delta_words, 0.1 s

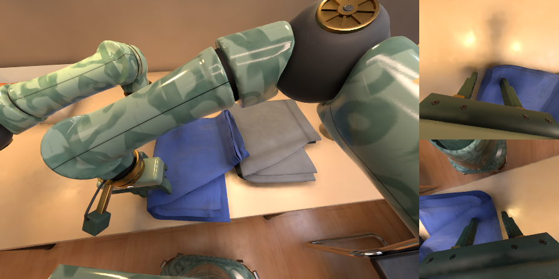R -133 371 105, 12 99 -1, -99 12 -8, 53. L -151 369 302, 14 99 -2, 98 -14 11, 51. Base. Head 5 55. Camera 388, 0 82 57, 100 0 0

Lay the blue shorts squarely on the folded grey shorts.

R right 1 down 2 away 1 close 5 L down 3 away 1 close 5 B500500500
